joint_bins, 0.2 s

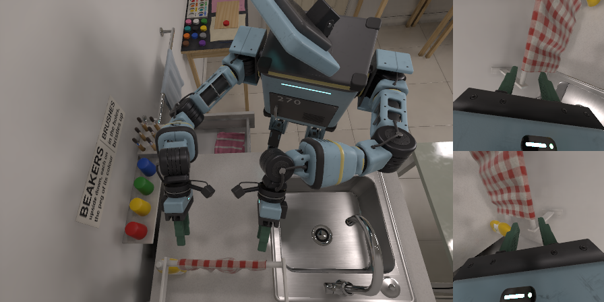R joints 101 24 -48 66 57 -76 -79, 718 -197 1279, 73 26 -64, 60 22 77, 40. L joints 122 4 -87 67 58 -81 -12, 658 4 1272, 77 7 -64, -61 -22 -76, 44. Torso joints 493. Base. Camera 746 21 1975, -38 -25 -89, -35 93 -11

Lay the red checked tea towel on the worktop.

128 128 128 128 128 128 128 92 128 128 128 127 129 128 127 94 128 128 128 128
